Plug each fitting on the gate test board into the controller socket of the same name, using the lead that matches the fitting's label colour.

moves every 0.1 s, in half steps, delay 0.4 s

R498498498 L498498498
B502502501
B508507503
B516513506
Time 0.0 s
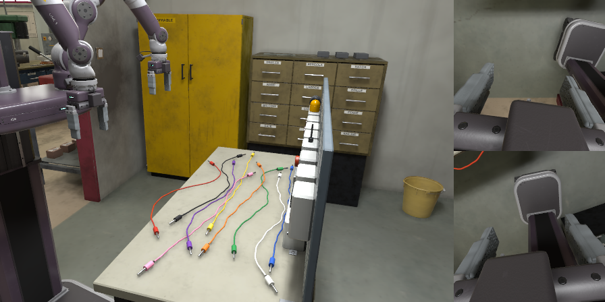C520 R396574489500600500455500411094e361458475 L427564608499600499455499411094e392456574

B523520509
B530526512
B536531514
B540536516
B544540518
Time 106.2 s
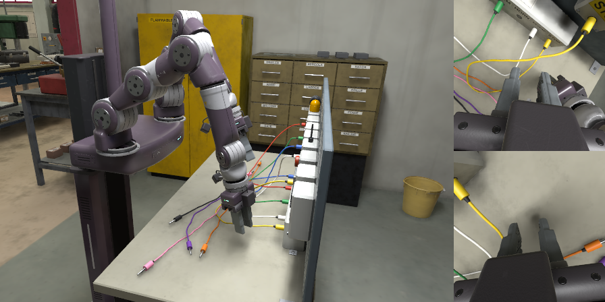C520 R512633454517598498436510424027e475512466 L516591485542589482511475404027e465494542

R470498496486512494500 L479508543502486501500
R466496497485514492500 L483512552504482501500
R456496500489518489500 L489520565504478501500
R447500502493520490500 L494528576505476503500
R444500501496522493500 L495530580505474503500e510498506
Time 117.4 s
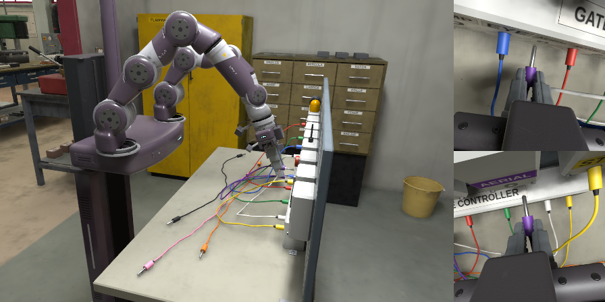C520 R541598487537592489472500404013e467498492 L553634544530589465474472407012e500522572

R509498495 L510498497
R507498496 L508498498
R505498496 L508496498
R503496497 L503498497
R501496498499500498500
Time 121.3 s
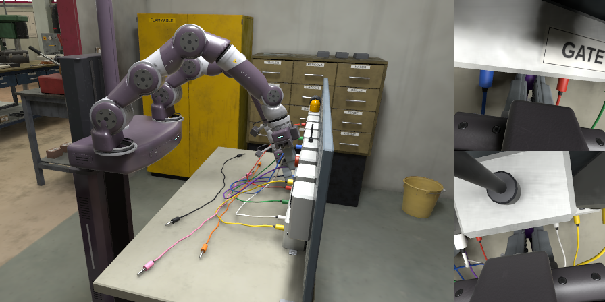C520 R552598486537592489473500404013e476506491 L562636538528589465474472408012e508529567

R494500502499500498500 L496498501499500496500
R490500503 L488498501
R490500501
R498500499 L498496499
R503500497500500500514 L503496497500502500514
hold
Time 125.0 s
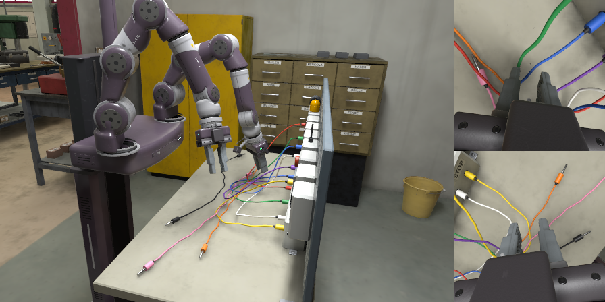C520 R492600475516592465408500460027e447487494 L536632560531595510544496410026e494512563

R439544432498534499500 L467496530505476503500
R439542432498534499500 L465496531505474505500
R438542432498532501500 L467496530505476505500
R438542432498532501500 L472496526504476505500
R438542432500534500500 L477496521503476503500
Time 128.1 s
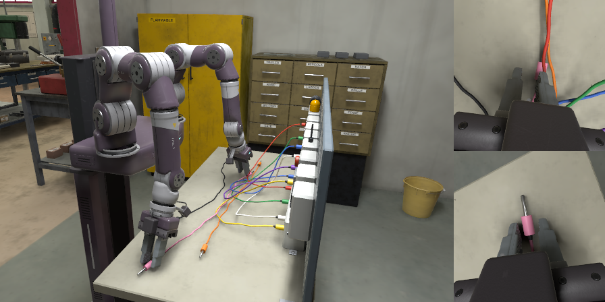C520 R450644430480592466413500550027e453522458 L519641574522592532582500442021e491520562

L503500503
L494504510
L494508510
L497510505
L498510501
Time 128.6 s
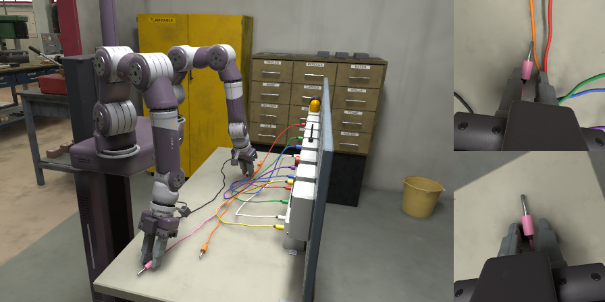C520 R450644430480592466413500550027e451523459 L523642572522592532582500442021e493521560

L498508501
L498504501
hold
hold
R498502501500500500473 L500500500500500500478
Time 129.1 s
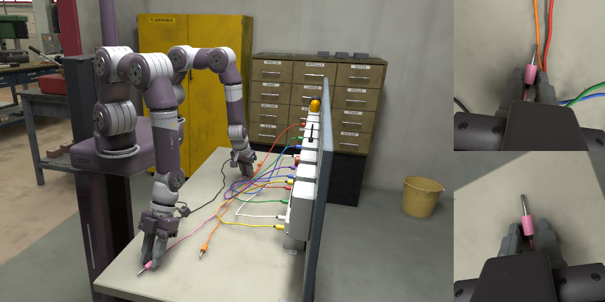C520 R450644430480592466413500550027e451523459 L523644573522592532582500442021e493523561

hold
hold
hold
hold
hold
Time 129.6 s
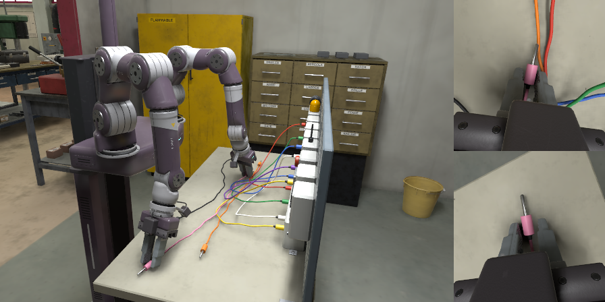C520 R450644430480592467413499550014e452523459 L523644573522592532582500442013e494524561

hold
R501498502 L496496499497510497500
R504492505e502500501 L493492496496518495500e465496516
R505484511500498500500 L488484493497520497500
R507474517500492500500e504490505 L483476492498520499500e458482514
R514464515500484500500 L479470493499520502500e459476516
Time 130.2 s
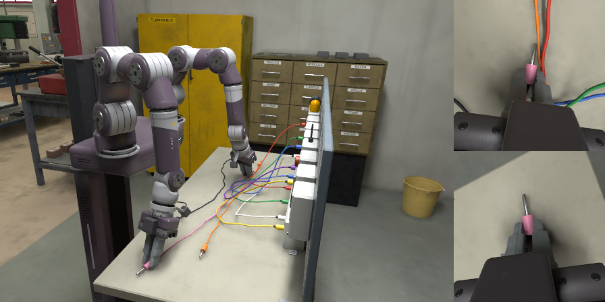C520 R450644430480592466413500550013e452523459 L523644573522592532582500442012e494524561

R521458509500476500500 L475468499499522504500
R531450500500474500500e463468539 L467466507498522509500e484482509
R539444491500474500500e466466534 L463466515499520511500e475458522
R542440488501474502500 L462462519499520511500
R543440484501474502500 L462464521500520508500
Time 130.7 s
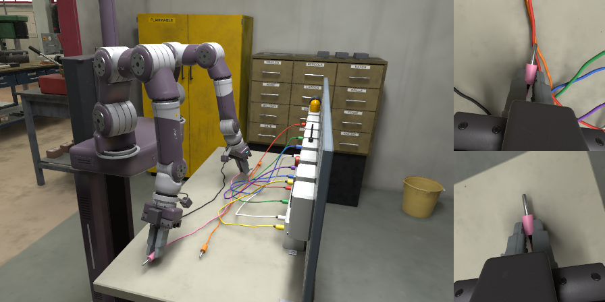C520 R454638433484592465409500542013e452518461 L519639571530592524568497426012e483520565

R547440483500472500500 L468466519504520505500
R545440483500472500500 L475466513505520503500
R539446483500474500500 L485470500502520501500
R533454485500474500500 L495476481500518500500
R525464485500472500500e494486502 L499486459496520499500e498488486
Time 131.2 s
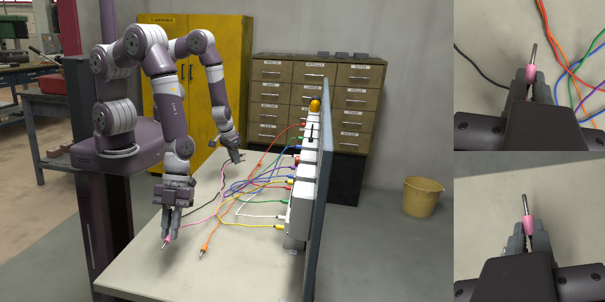C520 R465622429493592462401500517013e447506468 L509629575527595517551501414012e474509571

R519472484500472500500e490492501 L502496441494520500500e498496480
R517476485500474500500e490494501 L502500431494520500500e495504476
R515478486500474500500e490496501 L500500425493522498500e493506475
R515478486500474500500e490496501 L496500424493522498500e494506472
R515478486502472501500 L494502425494520500500
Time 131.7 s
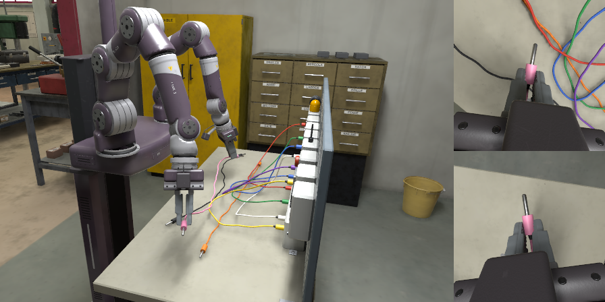C520 R475610425504592461400500490013e445497469 L506623570529595512534501406012e469502572

R513478486505472503500 L496502424496520499500
R515480486507472502500 L494502425496520501500
R517480485504472501500 L497500424496522501500
R515480486502472501500 L501500423498522501500
R515478487500472500500 L504502424499522502500
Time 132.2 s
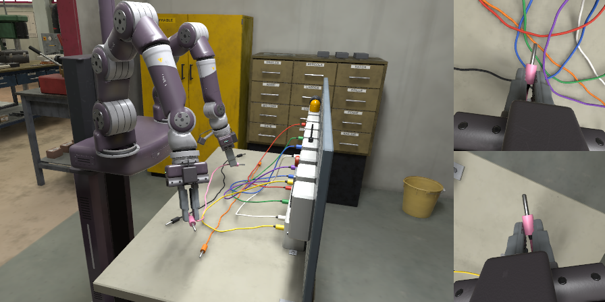C520 R479605421512592464405500468013e442494468 L506623552532595503517497401012e468503564

R515478487500472500500 L506500426501520504500
R514482490500476500500 L506498438500516508500
R514486492498480499500 L507498450499514511500
R512488492497484497500 L507498459499514513500
R514488492497484497500 L509500466496514514500
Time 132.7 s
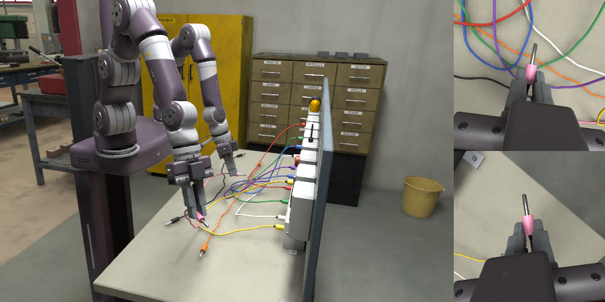C520 R484599416520594471418500442013e442490464 L506624529530595495495496400012e470504552

R521492492498482499500 L515500473490512509500
R525494493499482498500 L516498483491508505500
R523494494499486496500
R512496497
hold
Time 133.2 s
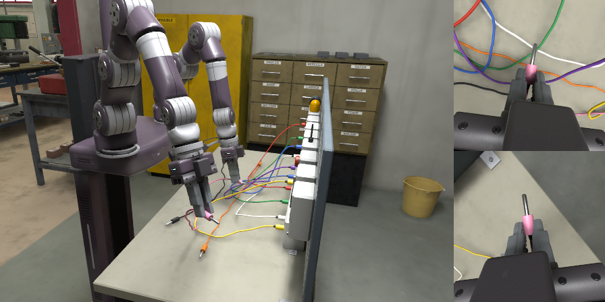C520 R488596412526593473429500430013e441490462 L508625517519598491483495402012e479503541

hold
hold
hold
hold
R495498505
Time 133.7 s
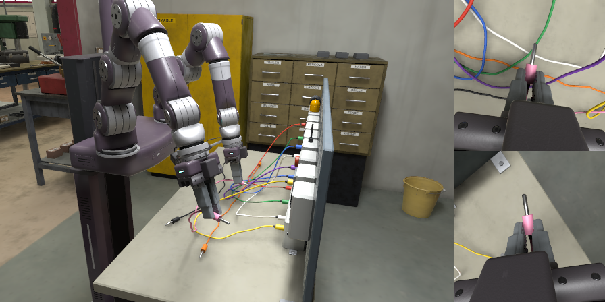C520 R493596410530592475436501424013e443491461 L510625514518598487480491403012e481504542

hold
L499498502
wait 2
R512498497500488500500 L515500496491500496500
R526500491500476500500 L535502490481502493500
R551502484498472501500 L561506481479504491500
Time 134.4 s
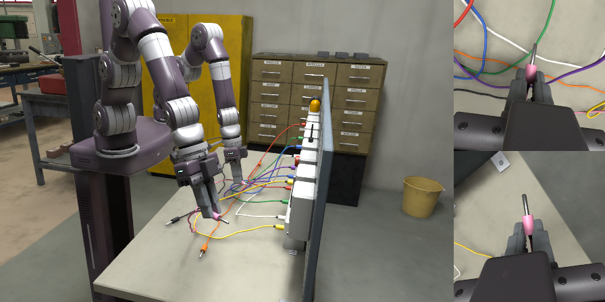C520 R492596411530592475435501424013e443491461 L511625514517598487480491403012e481504542

R570504476498472501500 L586506472476502490500
R576504475499472498500 L593504468477502492500
R572502476499472498500 L589502469477502492500
R553500483498472499500 L566500477477500492500
R530498489498474499500 L542498488479500491500
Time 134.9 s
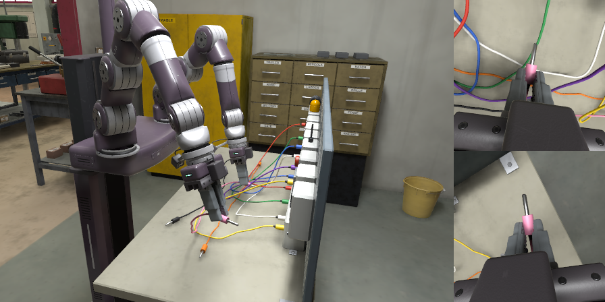C520 R496596409532592479445500417013e446494457 L516625513520596478478483404012e486506543

R512496497499486498500 L520496497488500493500
R502496499499496498500
hold
hold
hold
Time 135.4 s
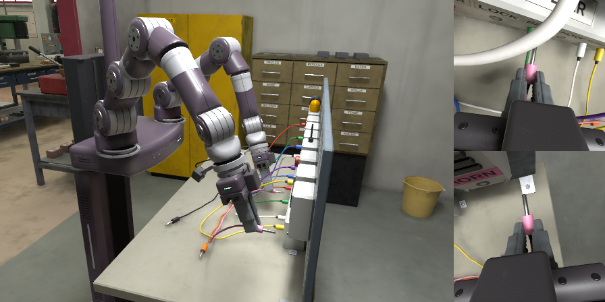C520 R515598403536593488469500405013e454503450 L537628504526587459475465410012e497515546

hold
hold
L497498503
hold
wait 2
R506500521 L495506481
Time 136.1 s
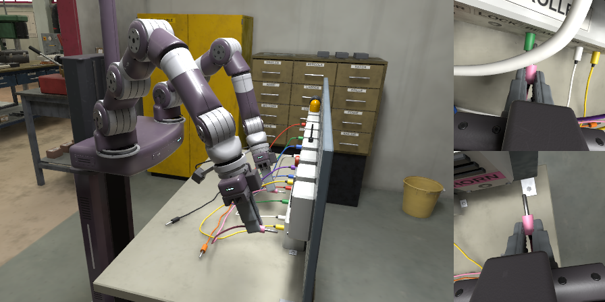C520 R516598402537592489473500404013e454504450 L539628504528585456475462411012e497515546

R515500537 L491514459
R518500543 L490522449
R518502543502500499500 L489528447
R518500534 L494524456498500499500
R517498522 L500518469
R513498509 L504510484
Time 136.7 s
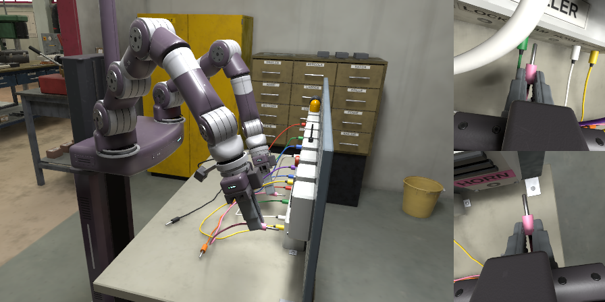C520 R517598406537592489473499404013e455503452 L538629500528586456475463411012e496517543

R511498501 L507502494
R510496499 L508496498
R510496499 L510496499
R510498499 L511498501
R508498500 L509498502
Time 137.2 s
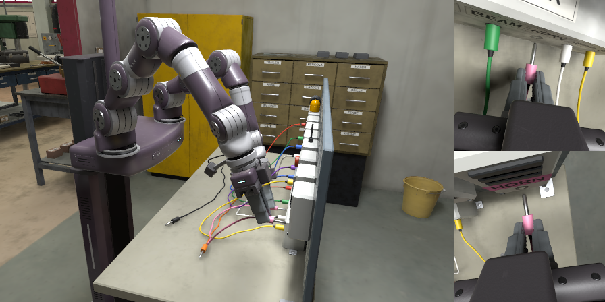C520 R522599413537592490473500404013e458503455 L537636489528585456475462411012e496524536

R504500501 L506498500
R501498502
hold
hold
R504498501 L506498498
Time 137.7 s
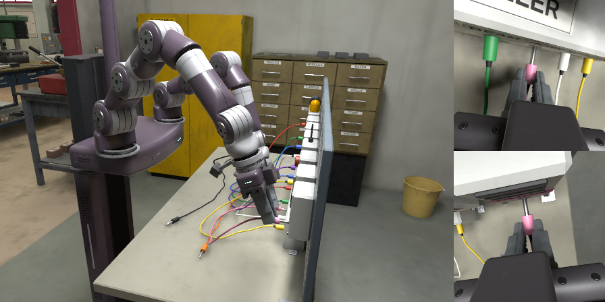C520 R525599412537592490473500404013e460504454 L540636488528585456475462411012e497525536

R510498499 L514498498
R512498499 L516498498
R513498496 L520498497
R517498495 L521496494
R520498497 L521496494499498496500
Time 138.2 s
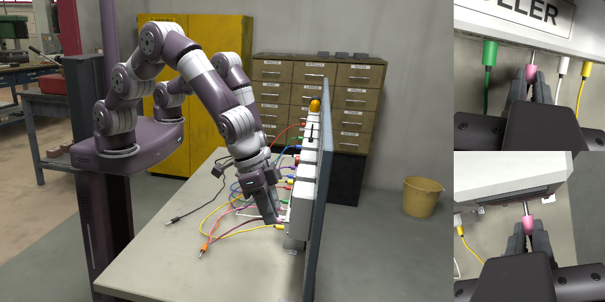C520 R526599412537592490473500404013e460505454 L541636488528585456475462411013e497526536

R522498496 L521498494
R522498496497500497500 L524496495
R522498496 L528496494
R524500495 L529496494
R526500495498500494500
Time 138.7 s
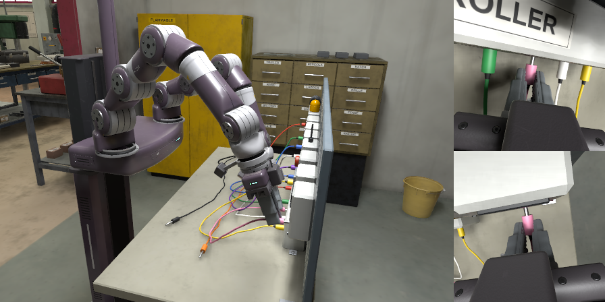C520 R528599411536593490473501404013e462507453 L543636487527585456474462411012e498528537

hold
hold
R527498492 L533498491498496494500
R533498491 L537498490
R535498490496500495500 L539496489
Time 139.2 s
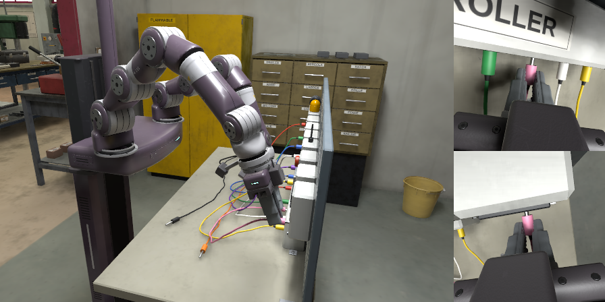C520 R528599411536593491473501404013e463508453 L543636487527586456474462411012e499529537

R537498492 L541496491
R537500492 L543496490
R535500490 L545494490
R535500490 L545494490
R537500490 L545494490
